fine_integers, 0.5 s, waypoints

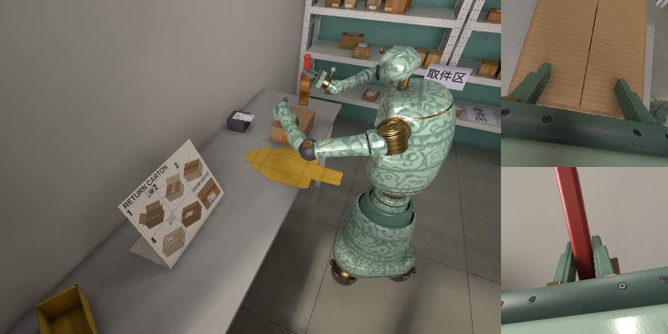R 618 -303 1084, 91 12 40, 6 -98 17, 22. L 604 -49 880, 3 -70 -71, -100 -4 0, 89. Base. Camera 180 1318 1725, 34 -70 -63, -90 -43 0
61757,-30325,108434,16704,2726,25945,2181,60442,-4851,87978,18006,-17385,7400,8936,0,0,0

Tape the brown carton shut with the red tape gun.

62784,-30153,103180,16897,2157,26172,0,60437,-4781,87086,18120,-17522,7304,9010,-6,9,4
